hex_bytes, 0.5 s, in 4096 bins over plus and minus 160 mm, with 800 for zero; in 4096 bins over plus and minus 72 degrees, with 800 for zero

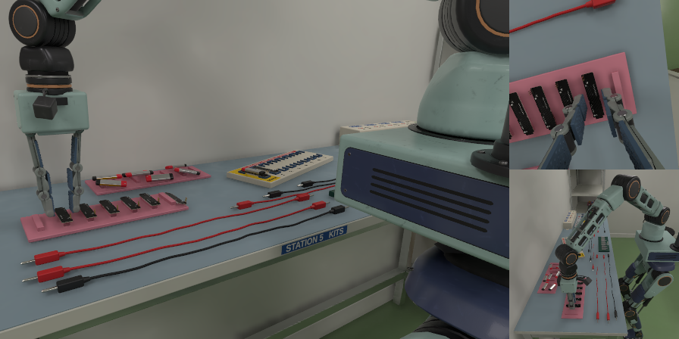R -316 241 616, 0 100 -1, -80 0 -60, 25. Base. Camera 284, 1 27 96, 100 -4 0

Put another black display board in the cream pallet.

8027FF854800800800EA9800800800
